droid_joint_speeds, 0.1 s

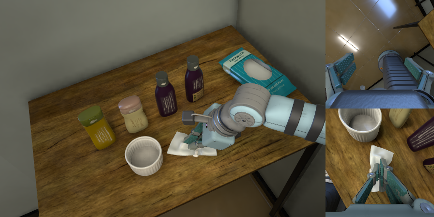R joints 7 30 82 30 -60 159, 449 -390 26, 50 -2 -87, 25 -95 16, 2. L joints 68 0 46 0 -114 0, 552 212 260, 0 0 -100, 0 -100 0, 120. Torso joints 383. Camera 312 -74 614, 34 -52 -78, -91 -39 -14

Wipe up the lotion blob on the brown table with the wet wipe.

[0.12, 0.08, -0.23, 0.15, 0.07, -0.15, 1.00, 0.01, -0.01, -0.02, -0.01, 0.01, 0.00, 0.00, 0.000]
